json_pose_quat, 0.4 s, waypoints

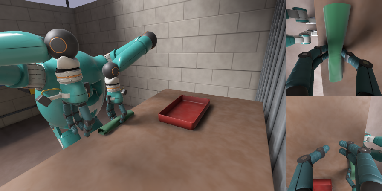R 504 -256 129, 0 0 -100, -100 0 0, 24, tips 0 -22 146, 12 20 147, -12 20 147. L 391 -23 19, 1 0 -100, 100 2 1, 29, tips 0 25 146, 12 -21 148, -12 -20 147. Base. Camera 879 -434 358, -58 74 -34, 80 60 -5
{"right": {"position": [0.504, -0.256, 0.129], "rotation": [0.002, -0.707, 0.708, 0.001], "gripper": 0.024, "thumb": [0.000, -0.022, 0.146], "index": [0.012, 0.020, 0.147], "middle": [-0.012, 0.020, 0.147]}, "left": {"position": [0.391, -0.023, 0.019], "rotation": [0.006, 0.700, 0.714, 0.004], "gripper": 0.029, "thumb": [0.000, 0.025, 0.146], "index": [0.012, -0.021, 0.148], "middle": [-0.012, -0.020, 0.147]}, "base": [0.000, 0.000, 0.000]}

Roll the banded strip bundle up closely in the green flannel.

{"right": {"gripper": 0.025, "index": [0.012, 0.021, 0.147]}, "left": {"position": [0.398, -0.014, 0.060], "gripper": 0.000, "thumb": [0.000, -0.001, 0.136], "index": [0.012, 0.001, 0.139], "middle": [-0.012, 0.000, 0.139]}}
